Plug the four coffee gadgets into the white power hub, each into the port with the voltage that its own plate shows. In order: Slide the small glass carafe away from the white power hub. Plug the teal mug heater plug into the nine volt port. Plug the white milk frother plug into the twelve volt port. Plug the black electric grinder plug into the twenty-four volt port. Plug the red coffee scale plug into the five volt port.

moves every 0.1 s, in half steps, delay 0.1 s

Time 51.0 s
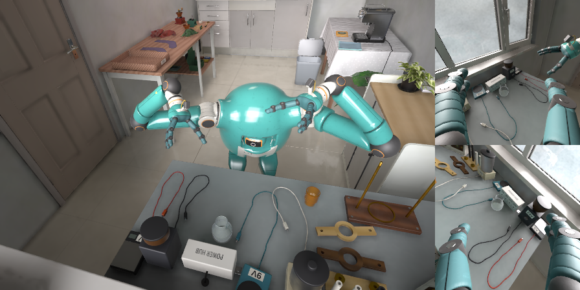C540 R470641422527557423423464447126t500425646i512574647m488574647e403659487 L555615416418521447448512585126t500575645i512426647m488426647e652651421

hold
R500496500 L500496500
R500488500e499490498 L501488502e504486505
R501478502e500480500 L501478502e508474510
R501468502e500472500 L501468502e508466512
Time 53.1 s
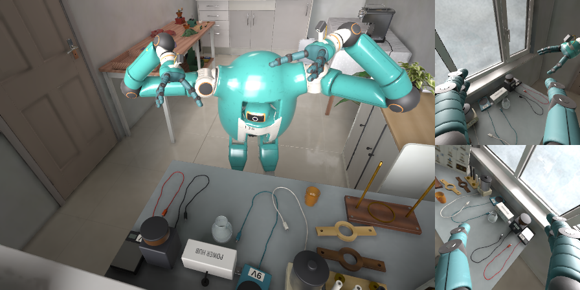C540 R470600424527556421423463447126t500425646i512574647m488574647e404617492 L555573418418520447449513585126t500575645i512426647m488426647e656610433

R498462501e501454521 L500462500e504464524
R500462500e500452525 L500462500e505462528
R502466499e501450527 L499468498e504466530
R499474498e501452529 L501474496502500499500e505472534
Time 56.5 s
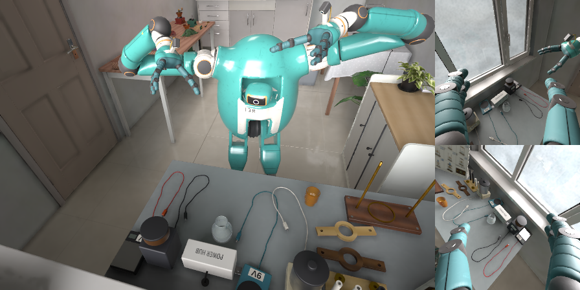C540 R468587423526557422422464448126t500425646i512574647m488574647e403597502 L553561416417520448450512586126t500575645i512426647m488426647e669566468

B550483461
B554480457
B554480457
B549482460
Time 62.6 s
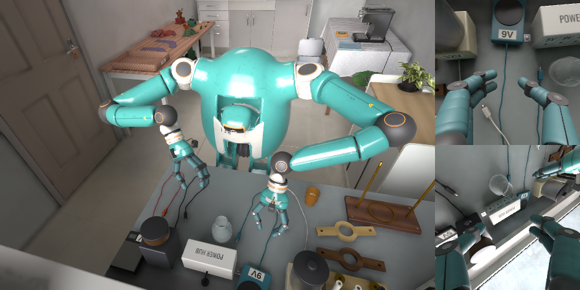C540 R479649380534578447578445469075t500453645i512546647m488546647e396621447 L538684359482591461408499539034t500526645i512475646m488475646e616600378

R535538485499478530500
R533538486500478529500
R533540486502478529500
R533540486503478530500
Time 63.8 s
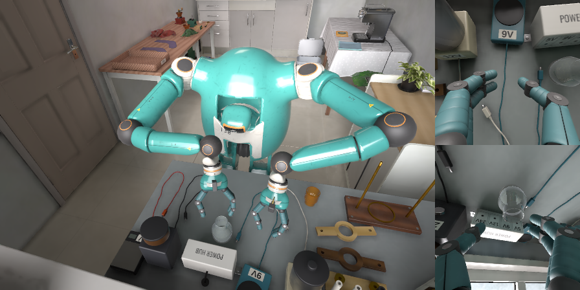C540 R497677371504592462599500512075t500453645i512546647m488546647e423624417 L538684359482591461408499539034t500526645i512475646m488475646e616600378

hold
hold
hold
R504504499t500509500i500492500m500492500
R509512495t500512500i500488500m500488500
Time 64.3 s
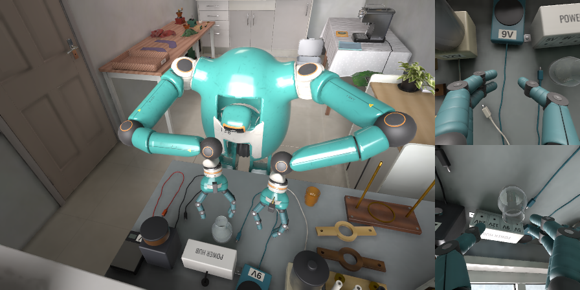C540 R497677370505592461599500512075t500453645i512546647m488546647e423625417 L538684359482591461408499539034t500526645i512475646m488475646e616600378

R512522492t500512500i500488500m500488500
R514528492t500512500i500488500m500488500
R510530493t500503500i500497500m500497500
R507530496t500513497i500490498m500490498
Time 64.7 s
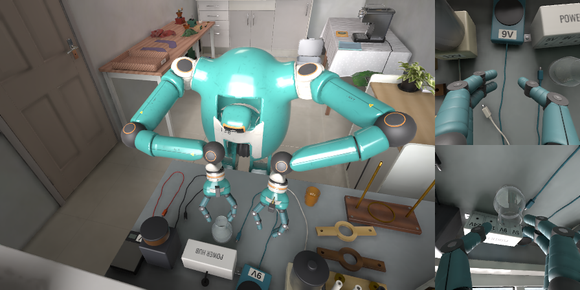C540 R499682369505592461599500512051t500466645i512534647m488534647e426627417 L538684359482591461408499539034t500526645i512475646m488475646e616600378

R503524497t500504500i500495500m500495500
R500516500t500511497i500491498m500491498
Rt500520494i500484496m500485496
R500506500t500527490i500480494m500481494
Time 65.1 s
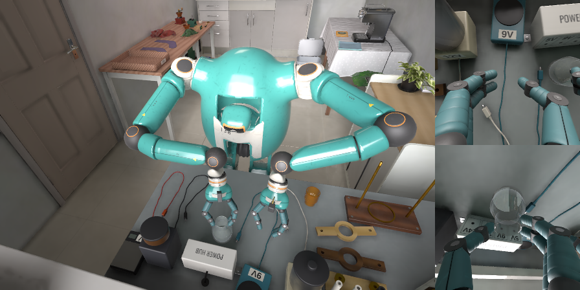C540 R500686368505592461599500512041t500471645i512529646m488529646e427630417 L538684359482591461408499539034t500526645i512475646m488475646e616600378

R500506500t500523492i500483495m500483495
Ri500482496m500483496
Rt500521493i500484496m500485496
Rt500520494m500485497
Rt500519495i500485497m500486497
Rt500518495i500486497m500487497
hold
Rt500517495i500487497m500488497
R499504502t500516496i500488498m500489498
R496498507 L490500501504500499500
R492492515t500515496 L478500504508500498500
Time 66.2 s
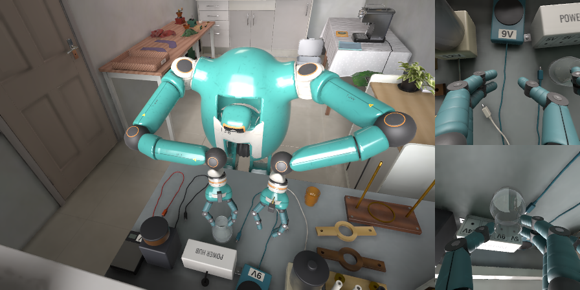C540 R500686368505592461599500512039t500472645i512528646m488528646e427630417 L538684359482591462408499539034t500526645i512475646m488475646e616600378

R481486533i500488497 L459502510515500493500
R471484549t500513496i500489497m500490497 L442506516520500490500
R466488559t500512497m500490498 L431514519523500487500e410502473
R464492561t500511497i500490498m500491498 L431524519527498486500
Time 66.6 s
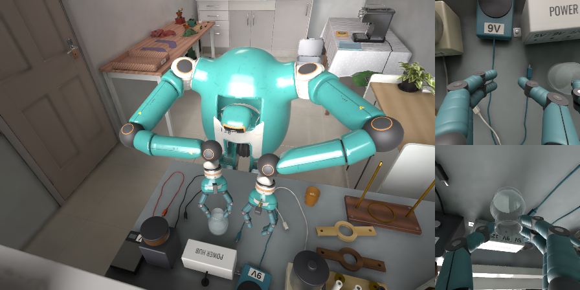C540 R496684375505592461599500512039t500472645i512529646m488528646e422629420 L530685361486595471408499539034t500526645i512475646m488475646e606601374

R464496561 L436536517528498487500
R467500558i500491498 L448544514526500490500
R473502548t500511497m500492498 L469542509520500492500
R479502536 L487534504513500494500
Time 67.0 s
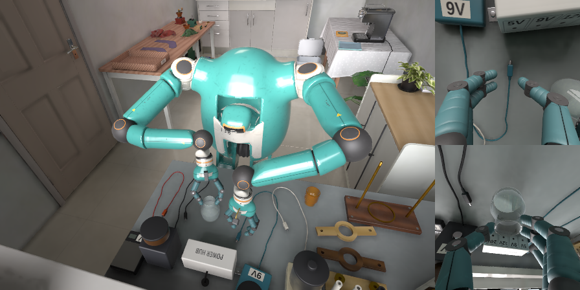C540 R488683389505592461599500512039t500472645i512529647m488528646e413629428 L516694366497600493408500539034t500526645i512475646m488475646e587605371

R488502522 L496522501
R495502512 L500514500
R497500505
hold
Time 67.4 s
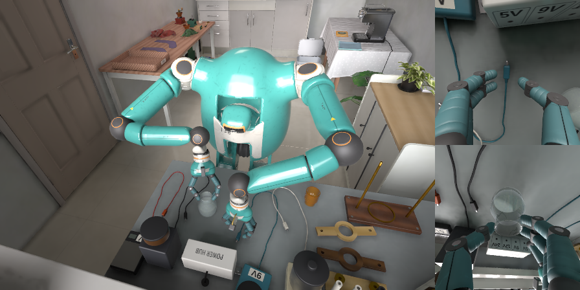C540 R485684394505592461599500512040t500472645i512529647m488528646e409629431 L515698366499600497408500539034t500526645i512475646m488475646e583609371

R500500500
hold
hold
L502510499t500496500i500504500m500504500
L502520499500498500500
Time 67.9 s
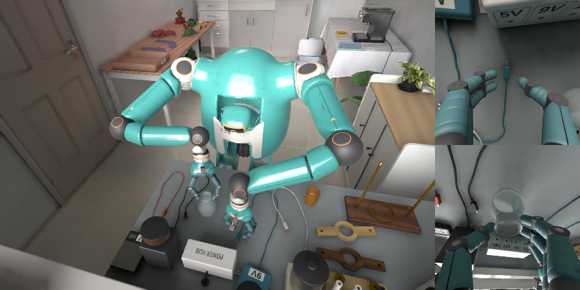C540 R485684394505592461599500512040t500472645i512529647m488528646e409629432 L515698366498600497408500539034t500526645i512475646m488475646e583609371

L502526501i500504500m500504500
L502524501500498500500t500496500i500504500m500504500
L500520500t500496500i500504500m500504500
L498512499t500496500i500504500m500504500
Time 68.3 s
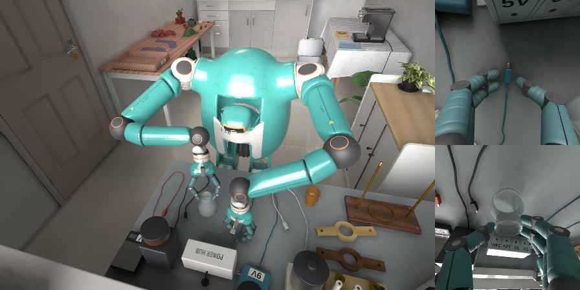C540 R485684394505592461599500512040t500472645i512529647m488528646e409629432 L515703366499600497407500537025t500521645i512479646m488479646e583612372

L500510500t500496500i500504500m500504500
Li500504500
Lt500496500i500504500
Li500504500m500504500
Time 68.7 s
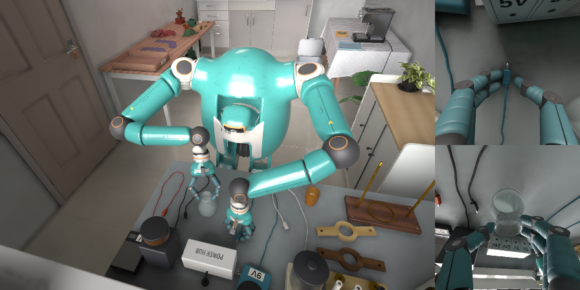C540 R485684394505592462599500512040t500472645i512529647m488528646e409629432 L515703366498600497407500537019t500519645i512484646m488481646e582613372

Lt500496500i500504500
Li500504500m500499500
Lt500496500i500504500
Lt500496500i500504500
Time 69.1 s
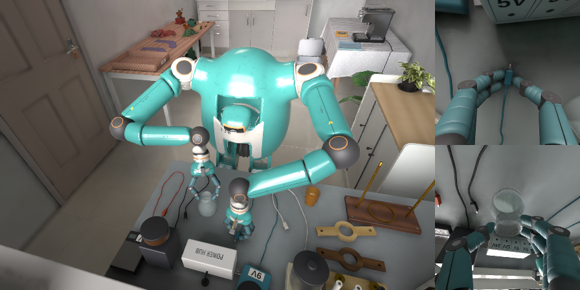C540 R485684394505592462599500512040t500472645i512529647m488528646e409629432 L515703366498600497407499537014t500517645i512488646m488483646e582613372

Lt500496500i500505500m500498501
Lt500501500i500501500
Lt500489496i500508497m500508498
Lt500479489i500515492m500516494
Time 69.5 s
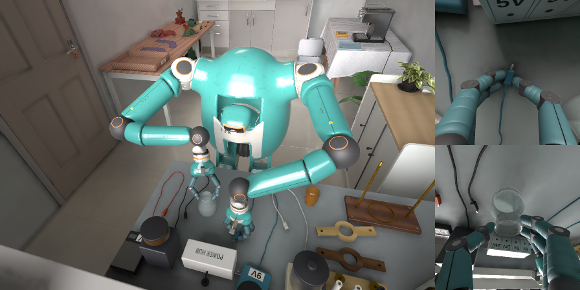C540 R485684394505592461599500512040t500472645i512529647m488528646e409629432 L514703366497600497407499537013t500517645i512490647m488482646e582613372

Lt500471484i500521488m500521491
Lt500473485i500522488m500518492
Lt500474486i500522489
Lm500516493
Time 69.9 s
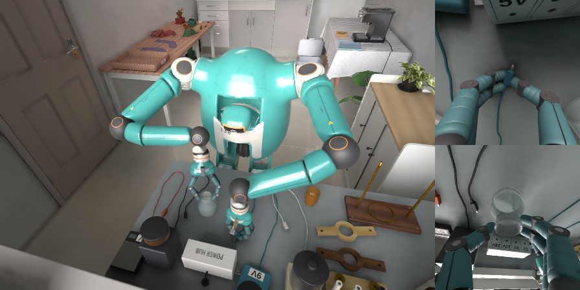C540 R485684394505592461599500512040t500472645i512529647m488528646e409629432 L515704366498600497407499537005t500512643i512491646m488488644e582613372

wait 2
L502498499501498498500
L496488499501496498500
L475476495500488500500
L456470492500480500500
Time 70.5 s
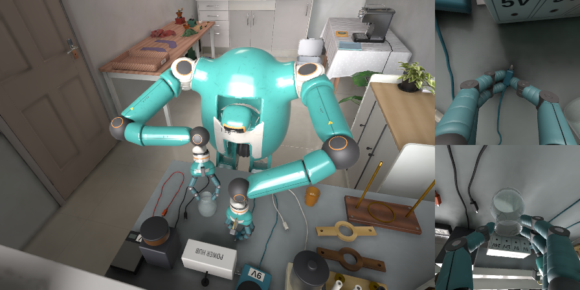C540 R485684394505592462599500512040t500472645i512529647m488528646e409629432 L515703366499600497407500536005t500511643i512490646m488488644e582613372

L445476490502476499500
L440486483502476499500
L454494479502480499500
L467498481502486499500
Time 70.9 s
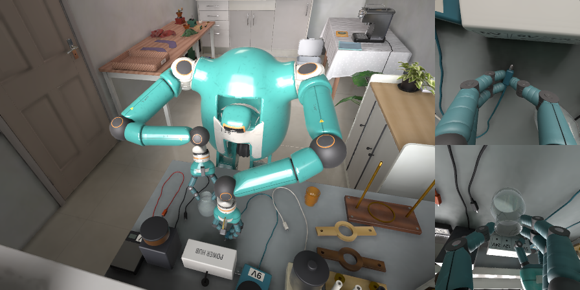C540 R485684394505592461599500512040t500472645i512529647m488528646e409629432 L504698363500600498402501520005t500511643i512490647m488488644e572612372

L482500482500492500500
L490502486
hold
L499500498
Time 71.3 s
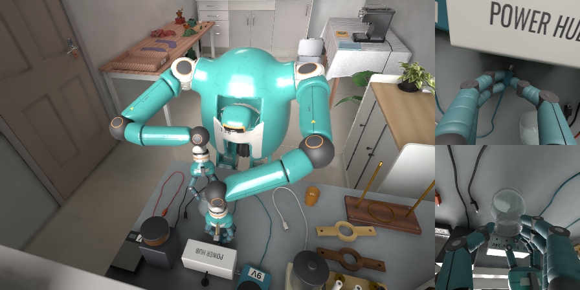C540 R485684394505592461599500512040t500472645i512529647m488528646e409629432 L499697359501600499401501513005t500511643i512490647m488488644e566613373

hold
hold
hold
L501502496498494501500
L500502494498488501500
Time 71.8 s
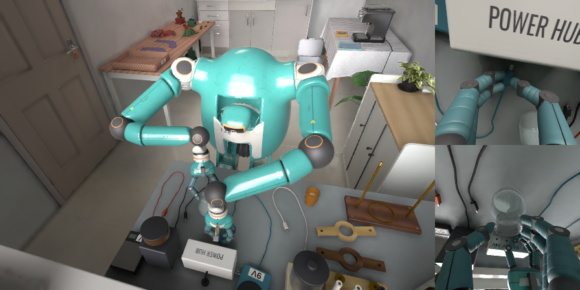C540 R485684394505592461599500512040t500472645i512529647m488528646e409629432 L499697359500600499401501513005t500511643i512490647m488488644e566613373

L500502492498486501500
L500500492498486501500
L499500490500490500500
L499500490500494500500
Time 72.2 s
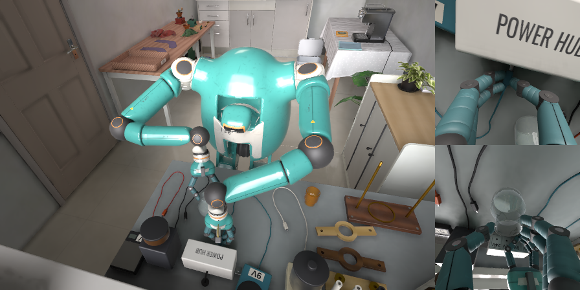C540 R485684394505592461599500512040t500472645i512529647m488528646e409629432 L499698357500600497400500504005t500511643i512490647m488488644e566613373

L497500490
L497500489
L496500487
L496500480
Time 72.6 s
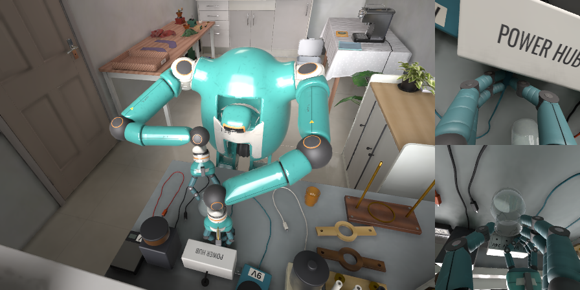C540 R485684394505592461599500512040t500472645i512529647m488528646e409629432 L498698355500600497400500501005t500511643i512490647m488488644e565614373

L495500476
L494498475
L496500478
hold
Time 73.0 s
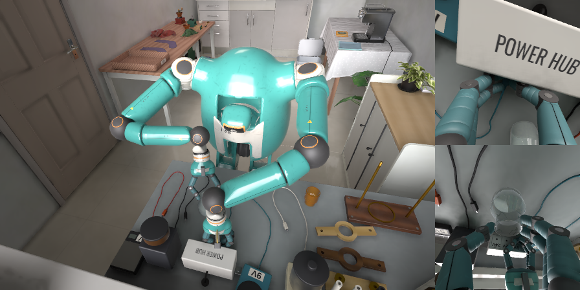C540 R485684394505592461599500512040t500472645i512529647m488528646e409629432 L497698353501600498400501501005t500510643i512489647m488487645e563614374

hold
hold
L501500489
L501500498
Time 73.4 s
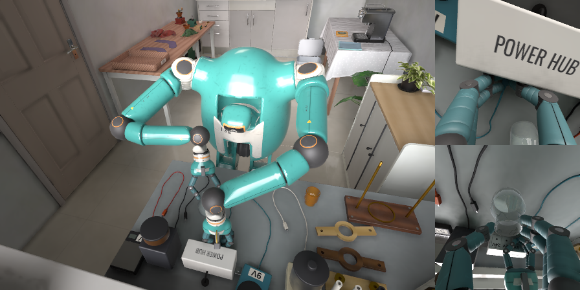C540 R485684394505592461599500512040t500472645i512529647m488528646e409629432 L497698353501600498400501501005t500510643i512489647m488487645e563614374

L502500501
L503500503
hold
hold
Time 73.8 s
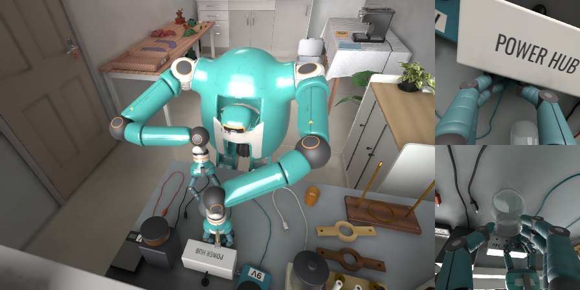C540 R485684394505592461599500512040t500472645i512529647m488528646e409629432 L498698353500600497400500501005t500510643i512489647m488487645e564614374

L500502500
L501502498t500485492i500516492m500510496
L501500498t500503499i500499497m500497500
L501498498t500515502i500487499m500488502
L505490503t500517503i500485500m500486502
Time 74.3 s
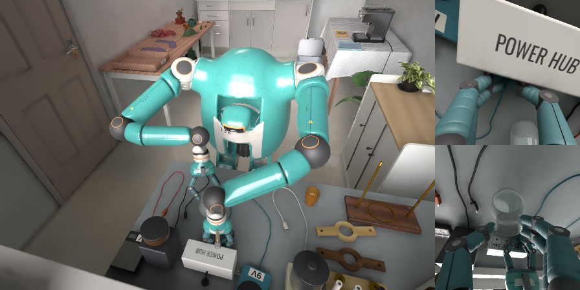C540 R485684394505592461599500512040t500472645i512529647m488528646e409629432 L498698353500600497400500501006t500511643i512488647m488487645e564614374

L511478507497498503500t500517503i500485501m500487502
R503500497 L530470516488498508500t500507501i500493501m500494501
R508500493 L552466526479496513500
R515500487 L575470534474496516500
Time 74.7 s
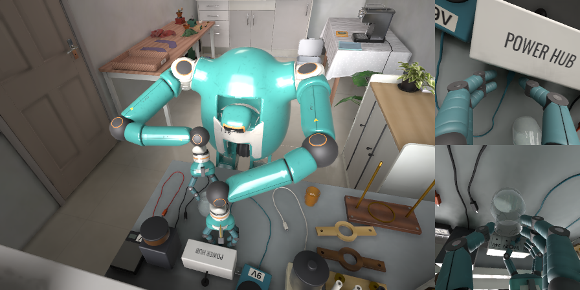C540 R485684394505592461599500512040t500472645i512529647m488528646e409629431 L500694354499600495400499500036t500528646i512475646m488474647e571610372

R519500482 L589476538474496518500t500499500m500501500
R522500477 L596484542480494517500e614476509
R524500476 L598490541487494512500
R522502477 L597498537497494505500
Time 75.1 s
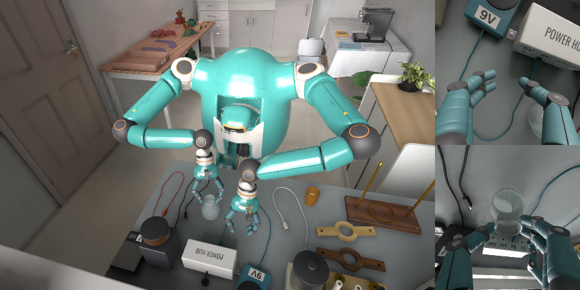C540 R489684390505592462599500512040t500472645i512529647m488528646e413630428 L517688361487596475401487498037t500528646i512473647m488474647e595603372

R523502478 L600504534506494498500
R523502478 L599510531516494491500
R524502476 L597516529523494487500e560476526
R522502477 L587526526526494484500e542482521
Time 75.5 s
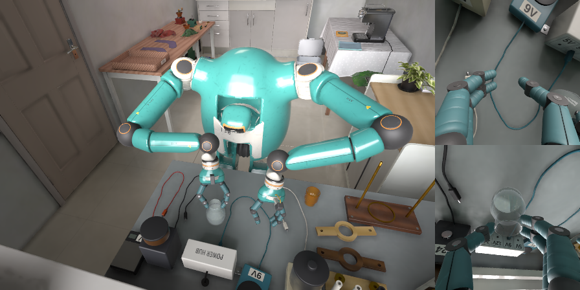C540 R494685385505592462599500512040t500472645i512529647m488528646e419631424 L541688370488596476401485492036t500527646i512473647m488474647e615601378

R521502479 L575534519528494483500e525494513
R518502482 L549534510521496487500
R511506488 L527534506514498492500
R506504492 L511522501
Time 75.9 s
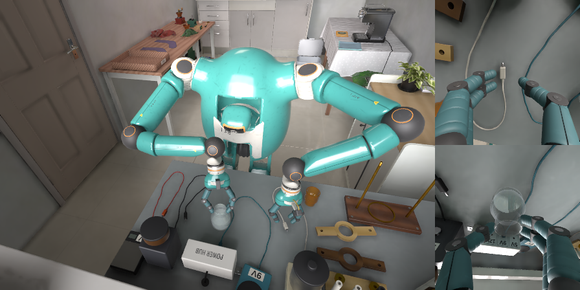C540 R499685380505592462599500512040t500472645i512529647m488528646e423632420 L556694375498600492401497487036t500527646i512473647m488474647e622599381

R503506497 L502512499501500498500
L500506500
hold
hold
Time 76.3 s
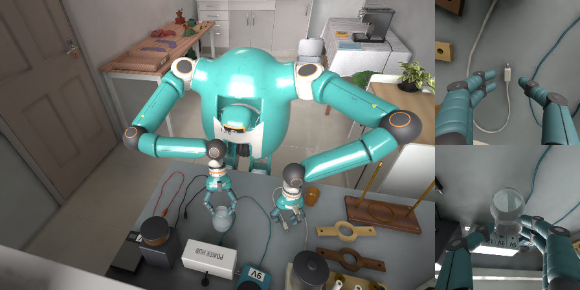C540 R500686379505592461599500512040t500472645i512529646m488528646e425632420 L558698375501600496401500487036t500527646i512473647m488474647e621601381

hold
Rt500505499i500496499m500496499
Rt500501500i500500501m500500501
R500502500t500499500i500502500m500502500
Rt500498500i500503500m500503500
R500502500t500496500i500504500m500504500
Rt500491500i500508500m500508500
Rt500491500m500508500
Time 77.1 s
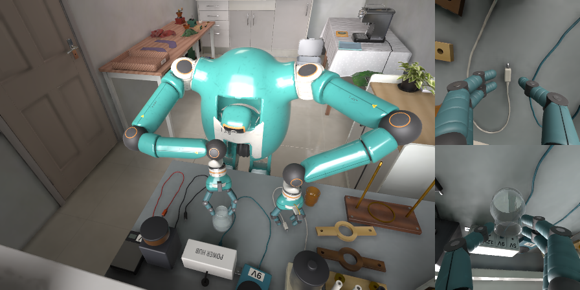C540 R500687379505592462599500512045t500469645i512532647m488531647e424632420 L559698375501600496401500487036t500527646i512473647m488474647e621601381

hold
Ri500503500
hold
hold
hold
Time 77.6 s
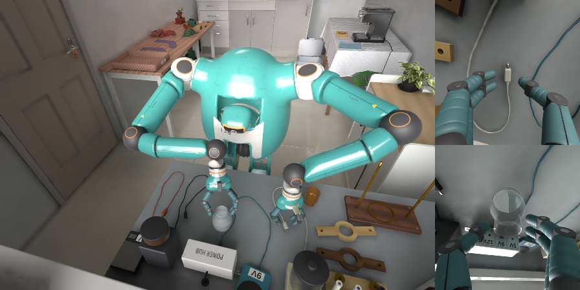C540 R500687379505592461599500512061t500460645i512539647m488539647e424632420 L559698375501600496401500486036t500527646i512473647m488474647e621601381

R500496500
R500488500
R498474501
R496456501
R481448506
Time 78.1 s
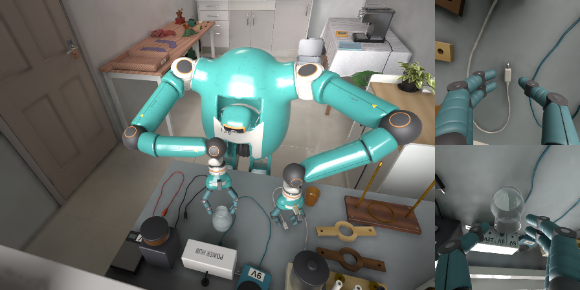C540 R500685379505592461599500512061t500460645i512539647m488539647e424631419 L559698375501600496401500486036t500527646i512473647m488474647e621601381

R456446513499502504500
R429460521500502506500
R412480527500502506500
R403498532500502508500
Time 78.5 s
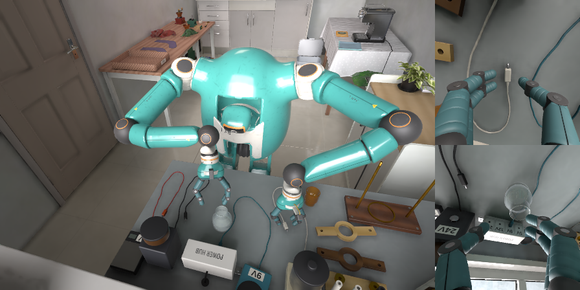C540 R491673382502592461599503512061t500460645i512539647m488539647e417624422 L559698375501600496401500486036t500527646i512473647m488474647e621601381

R401508532498502509500
R400512530498502509500
R400514530500502508500
R402516530500502508500
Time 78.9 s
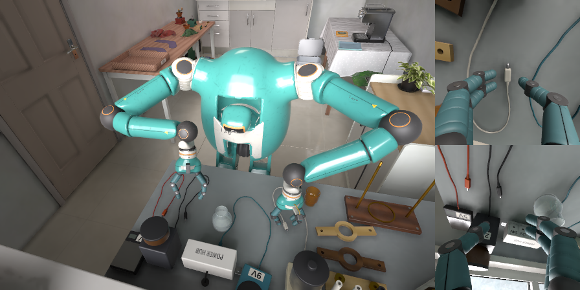C540 R469674388496592460599508510061t500460645i512539647m488539647e401619437 L559698375501600496401500486036t500527646i512473647m488474647e621601381

R404518529498502509500
R414516528500502506500
R429514521500502506500
R448512516
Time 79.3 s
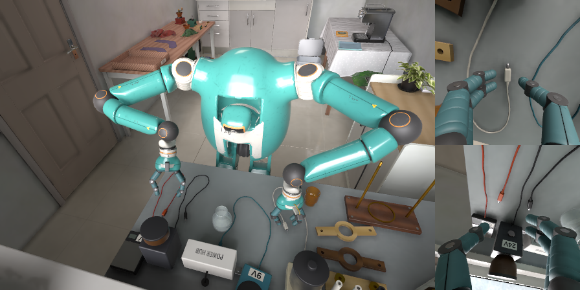C540 R449677395491591460599514509062t500460645i512539647m488539647e390612456 L559698375501600496401500486036t500527646i512473647m488474647e621601381

R467508510501502504500
R483504505
R492502502
hold
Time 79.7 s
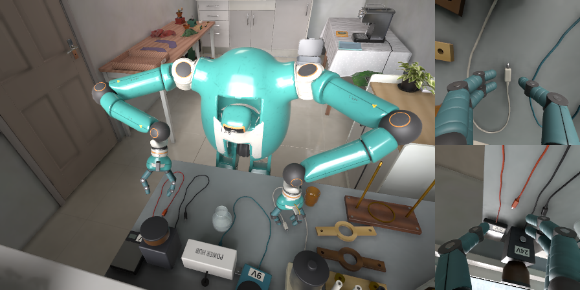C540 R441679397488591460598516508062t500460645i512539647m488539647e388609462 L559698375501600496401500486036t500527646i512473647m488474647e621601381

hold
hold
L499508502500498500500t500495500i500506500m500506500
L500518506500496500500
L500524506500496500500t500495500
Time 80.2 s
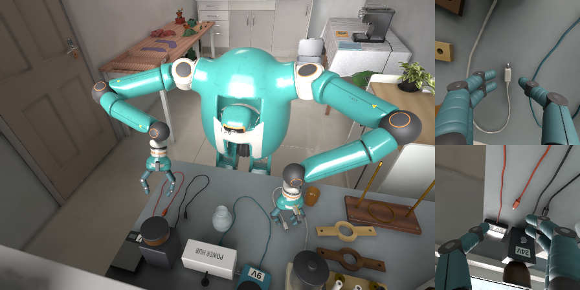C540 R440679397488591460598517507062t500460645i512539647m488539647e388609463 L558699375501600496401500486035t500527646i512474647m488475647e621601381

L499524502500496500500t500495500i500506500m500506500
L498518501t500495500i500506500m500506500
L500512500t500495500i500506500m500506500
L501512502t500495500i500506500
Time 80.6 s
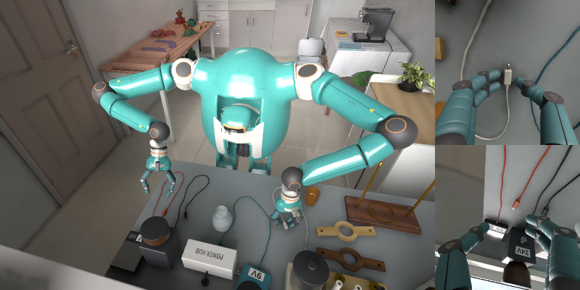C540 R440679397488591460598517507062t500460645i512539647m488539647e388609463 L558703376501600496401500483023t500521646i512480647m488481647e620605380

Lt500495500i500506500
Lt500495500i500506500m500506500
Lt500495500i500506500
Lt500494500i500506500
